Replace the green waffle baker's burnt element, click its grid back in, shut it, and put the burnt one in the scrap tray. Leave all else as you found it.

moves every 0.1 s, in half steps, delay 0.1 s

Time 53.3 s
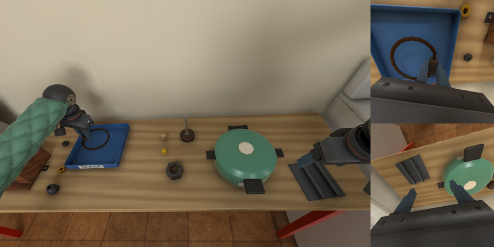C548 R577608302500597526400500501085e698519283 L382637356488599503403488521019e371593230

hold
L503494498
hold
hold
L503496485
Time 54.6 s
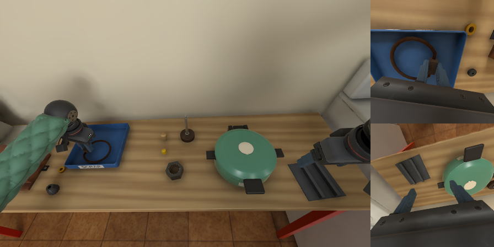C548 R577608302500597526400500501085e698519283 L383646346488599502403488521019e370599219

hold
hold
hold
L503496500500500500521
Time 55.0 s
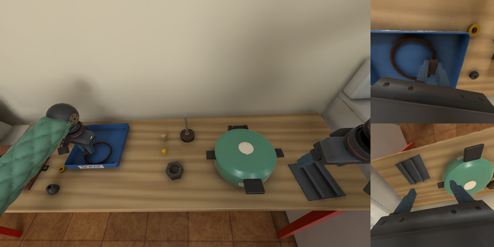C548 R577608302500597526400500501085e698519283 L383648345488599503403488521019e370599219

hold
hold
hold
L500492497
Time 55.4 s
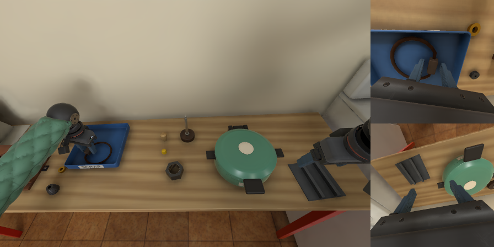C548 R577608302500597526400500501085e698519283 L383648346488599503403488521040e370599219

L500478497
L503460498
L504436499
L502416499
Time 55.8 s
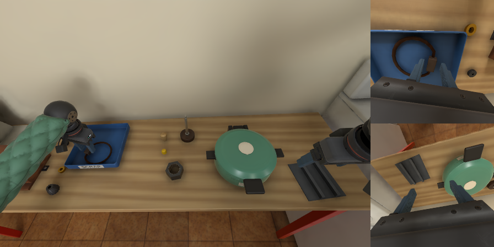C548 R577608302500597526400500501085e698519283 L383643345488599503403488521040e370598220

L502406499
L500410497
L500430497
L502452499
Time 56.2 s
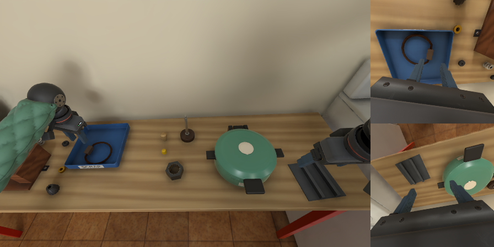C548 R577608302500597526400500501085e698519283 L383624345488599503403488521040e370596222

L503474500
L503490498
hold
hold
hold
